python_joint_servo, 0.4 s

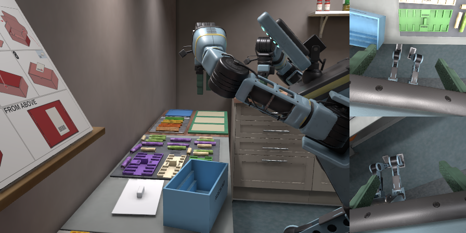R joints 146 62 -70 125 127 -115 74, 328 -281 312, 0 0 -100, 0 -100 0, 110. L joints 145 17 -76 76 109 -115 66, 506 80 356, 0 0 -100, 0 -100 0, 110. Torso joints 355. Base. Camera 169 1306 519, 34 -92 -21, -94 -35 0
right.servo_j([2.554, 1.089, -1.223, 2.190, 2.221, -2.013, 1.290])
right.gripper.move(0.110)
left.servo_j([2.525, 0.290, -1.324, 1.318, 1.902, -2.007, 1.152])
left.gripper.move(0.110)
torso.move(0.355)
base.move(0.000, 0.000, 0.000)

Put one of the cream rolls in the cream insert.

right.servo_j([2.558, 1.087, -1.221, 2.194, 2.228, -2.012, 1.297])
left.servo_j([2.527, 0.296, -1.322, 1.327, 1.906, -2.008, 1.157])
base.move(0.093, -0.046, 0.007)
